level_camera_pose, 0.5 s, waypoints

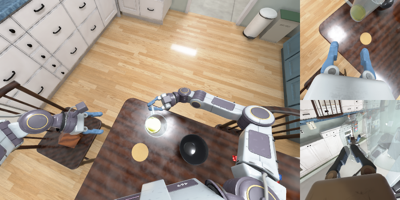R 2 506 171, -94 2 -33, 33 13 -93, 2. L -202 440 81, 60 79 12, 21 0 -98, 55. Base. Head -12 68. Camera 1448, 0 93 38, 100 0 0
R500627293406502467533513407002 L449610270560579512521500402055 B500500500 E500500

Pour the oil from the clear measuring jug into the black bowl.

R521621282423501436562527427000 E501500
